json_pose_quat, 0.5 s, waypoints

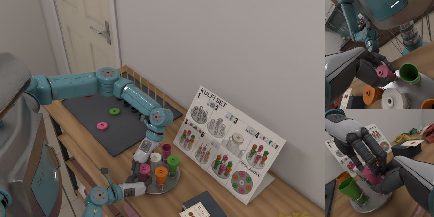R 458 75 67, 32 84 -44, 93 -36 0, 16, tips 18 25 125, 15 68 125, 6 45 63. L 458 81 112, 0 0 -100, 63 78 0, 40, tips 20 -18 124, 21 -73 126, 4 -73 125. Base. Camera 463 -661 1083, 7 74 -67, 100 -9 1
{"right": {"position": [0.458, 0.075, 0.067], "rotation": [0.300, -0.700, -0.480, -0.436], "gripper": 0.016, "thumb": [0.018, 0.025, 0.125], "index": [0.015, 0.068, 0.125], "middle": [0.006, 0.045, 0.063]}, "left": {"position": [0.458, 0.081, 0.112], "rotation": [0.001, -0.335, -0.942, 0.000], "gripper": 0.040, "thumb": [0.020, -0.018, 0.124], "index": [0.021, -0.073, 0.126], "middle": [0.004, -0.073, 0.125]}, "base": [0.000, 0.000, 0.000]}

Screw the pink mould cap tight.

{"right": {"position": [0.457, 0.076, 0.067], "rotation": [0.306, -0.694, -0.485, -0.435], "gripper": 0.020, "thumb": [0.018, 0.022, 0.125], "index": [0.015, 0.071, 0.125]}, "left": {"rotation": [0.000, -0.341, -0.940, -0.001], "gripper": 0.046, "thumb": [0.021, -0.014, 0.125], "index": [0.021, -0.076, 0.125], "middle": [0.004, -0.077, 0.125]}}
